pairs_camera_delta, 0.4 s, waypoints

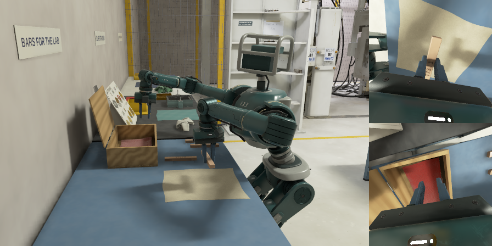R -208 -38 1607, -7 96 27, 99 4 11, 30. L 93 138 1173, 4 96 29, -99 9 -14, 19. Base. Camera 563, 0 -96 -28

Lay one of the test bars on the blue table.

R: position x=+0 y=+0 z=+0 | L: position x=+23 y=+64 z=+11 rotation rx=-0.4 ry=+4.7 rz=+1.1 grip=-19 | base forward=+0 left=+0 turn_left=+0.0
